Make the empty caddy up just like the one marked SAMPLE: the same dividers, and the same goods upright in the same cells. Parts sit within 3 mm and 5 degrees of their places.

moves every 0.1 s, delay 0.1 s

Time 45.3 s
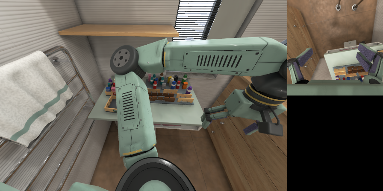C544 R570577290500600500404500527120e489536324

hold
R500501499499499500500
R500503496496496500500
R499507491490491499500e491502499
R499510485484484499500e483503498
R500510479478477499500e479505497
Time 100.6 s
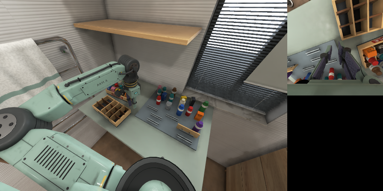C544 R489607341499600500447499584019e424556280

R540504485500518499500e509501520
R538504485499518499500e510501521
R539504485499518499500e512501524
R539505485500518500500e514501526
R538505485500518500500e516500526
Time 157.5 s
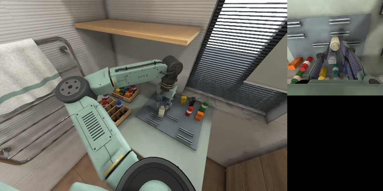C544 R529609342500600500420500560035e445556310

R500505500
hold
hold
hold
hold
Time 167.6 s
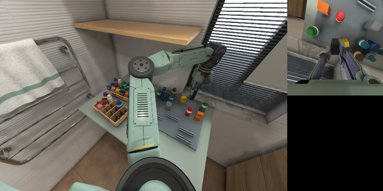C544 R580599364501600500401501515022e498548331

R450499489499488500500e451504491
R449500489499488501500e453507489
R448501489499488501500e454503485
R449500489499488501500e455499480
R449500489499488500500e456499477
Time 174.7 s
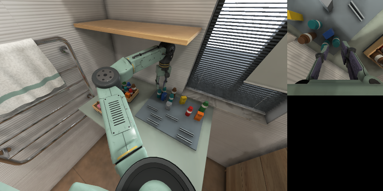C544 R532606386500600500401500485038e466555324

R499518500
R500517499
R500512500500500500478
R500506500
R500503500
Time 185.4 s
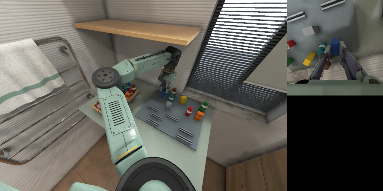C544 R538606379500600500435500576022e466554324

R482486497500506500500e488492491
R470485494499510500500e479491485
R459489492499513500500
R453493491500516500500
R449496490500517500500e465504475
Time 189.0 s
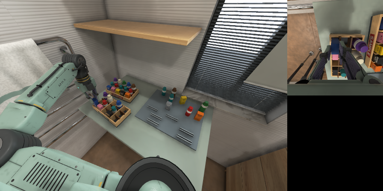C544 R422612356500600500559500581022e418566267

R500518500e499505499
R500509500e500500499
R500502500e500500500
hold
hold
R500502500500501500510
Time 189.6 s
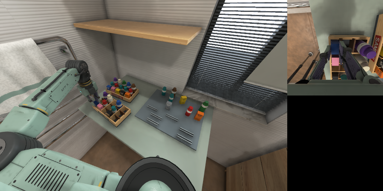C544 R422616356500600500559500580022e418566267

hold
hold
hold
R500498500
R500492500
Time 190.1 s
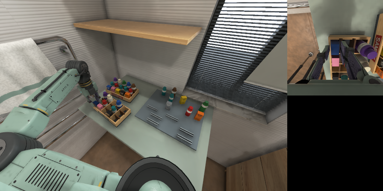C544 R422616356500600500560500580032e418567267

R500484501
R503473501500498500500
R509466501500496500506
R522470503500493500500e505481506
R534481504500489500500e505484508
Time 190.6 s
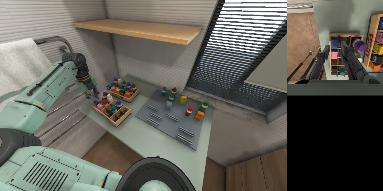C544 R423605357500600500558500582033e419562268

R545492506500485500500e505490511
R551499507500482500500e506493515
R553502507500481500500e508492518
R555502507500481500500e509492520
R555502508500481499500e511492523
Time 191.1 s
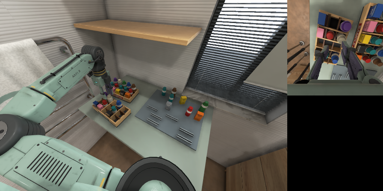C544 R447601360499600500533500595038e422556274

R554502508500481499500e512492524
R553502507500481499500e514492525
R555502507500481499500e517490527
R555502507500481499500e519491528
R555502508500481500500e521491529
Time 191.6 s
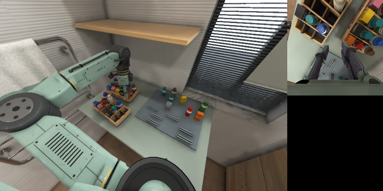C544 R480602364500600500494500600038e432550291

R554502507500481500500e523491529
R554502507500481499500e526491529
R553502508501481499500e526501531
R554502508501481499500e527509533
R554502507500481499500e531504531
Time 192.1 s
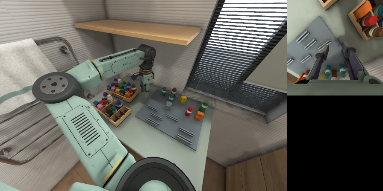C544 R510603368500600500459500591038e446549308

R553502507500481500500e535496528
R554501507501481500500e538494526
R555502507501481500500e540495524
R551502507500482499500e537505523
R545501506500484499500e533512522
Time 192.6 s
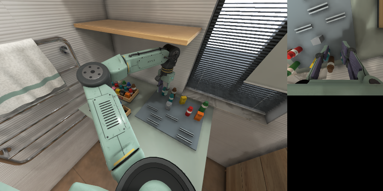C544 R539604372499600500430500571038e467548322

R531501504501489500500
R520500503501493500500
R509500502
hold
hold
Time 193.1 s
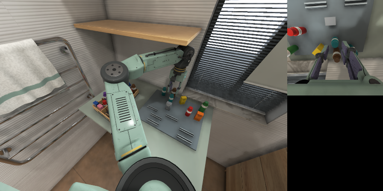C544 R552605373499600500420500560038e475550326

hold
R500504500
R500509500
R500514500
R500518500
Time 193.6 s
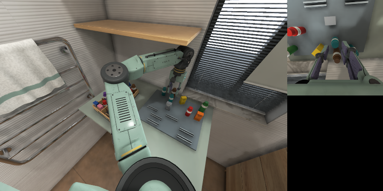C544 R552607373500600500420500560038e474552327

R500516500
R500512500500500500477
R500506500
R500503500
hold
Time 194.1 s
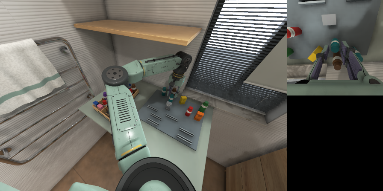C544 R552614373500600500420500560028e474555328

hold
hold
hold
hold
R500493499500500500504
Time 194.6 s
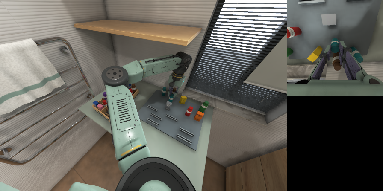C544 R552614373500600500420500560022e474555328

R499484499e500491497
R492475499e496485493
R483471499e489485490
R469478498e477490486
R457488497e468496483
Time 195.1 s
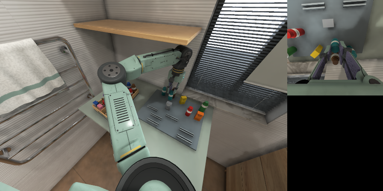C544 R548604373500600500420500560022e472550325

R450496496e462500479
R449499496e464501478
R448500496e465502476
R447500496e467503475
R446500496e468503473
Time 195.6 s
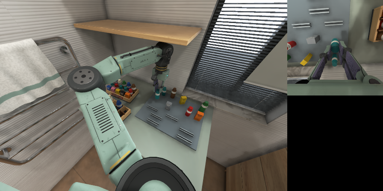C544 R522601371500600501420500560022e453549314

R448500496e472504474
R448500496e474504474
R447500496e476503473
R446499496e478504473
R448497496e481504475
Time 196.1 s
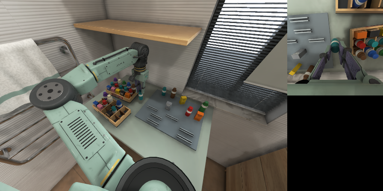C544 R490601369500600500420500560022e435552296

R448490497e484501476
R452483496e489496479
R453477496e492493480
R454474496e494492483
R453476497e495493485
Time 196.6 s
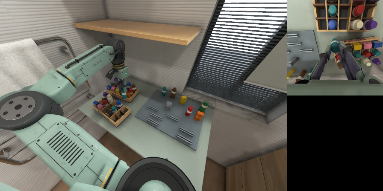C544 R463593367500600500420500560022e428550284

R452481497e496495487
R449489496e495498488
R448496496e494502488
R454504497e495504492
R462510497e495507493
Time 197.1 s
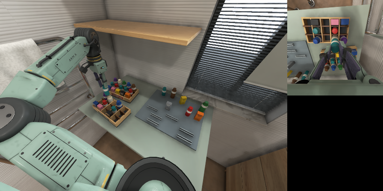C544 R436586365500600500420500560022e425550278

R476521498e494511494
R488529499e493515495
R496527500e495513497
R499520500e497508499
R500510500
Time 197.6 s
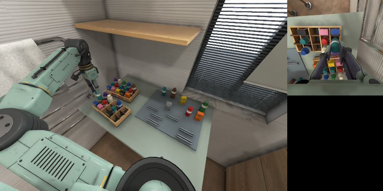C544 R427598364500600500420500560022e423556276

hold
R501500500
hold
R500501500
R500506500
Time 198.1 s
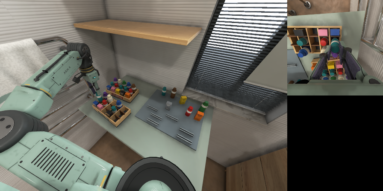C544 R427600364500600500420500560022e422557276

R501514500
R501521500
R500525500
R499523500
R500518500
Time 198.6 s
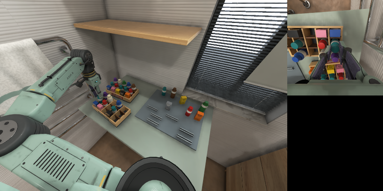C544 R427608364500600500420500560022e421561275

R500509500e499502499
Re500498499
hold
hold
R501501500500500499510
